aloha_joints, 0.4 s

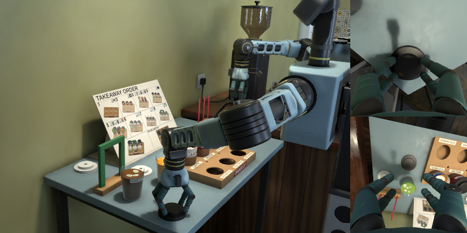R joints 120 64 -109 117 -76 91 130, 415 -254 228, 1 0 -100, -18 98 -1, 56, tips 18 -36 131, 19 36 131, -19 36 131, -19 -36 131. L joints 51 95 -77 124 -103 66 -98, 329 388 24, 0 0 -100, -64 -77 0, 47, tips 19 30 130, 19 -33 131, -19 -31 131, -19 34 131. Torso joints 702. Base. Camera -187 1204 612, 51 -80 -30, -84 -55 4
[0.882, 1.654, -1.342, 2.159, -1.791, 1.157, -1.711, 0.42, 0.019, 0.030, 0.130, 0.019, -0.033, 0.131, -0.019, -0.031, 0.131, -0.019, 0.034, 0.131, 2.093, 1.119, -1.905, 2.041, -1.318, 1.596, 2.275, 0.50, 0.018, -0.036, 0.131, 0.019, 0.036, 0.131, -0.019, 0.036, 0.131, -0.019, -0.036, 0.131, 0.702, 0.000, 0.000, 0.000]

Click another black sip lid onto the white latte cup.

[0.914, 1.691, -1.301, 2.195, -1.738, 1.214, -1.719, 0.28, 0.019, 0.028, 0.130, 0.019, -0.024, 0.130, -0.019, -0.024, 0.130, -0.019, 0.026, 0.130, 2.094, 1.121, -1.904, 2.043, -1.318, 1.597, 2.276, 0.50, 0.018, -0.036, 0.131, 0.019, 0.036, 0.131, -0.019, 0.036, 0.132, -0.019, -0.036, 0.131, 0.701, 0.000, 0.000, 0.000]
